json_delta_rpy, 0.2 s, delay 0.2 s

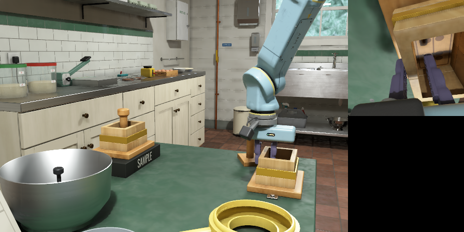R 463 -9 59, 0 0 -100, -100 -1 0, 24. Camera 337 821 320, 39 -90 -18, -92 -40 0

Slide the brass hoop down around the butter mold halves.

{"arm": {"position": {"x": 1.3, "y": -0.4, "z": 7.7}}}
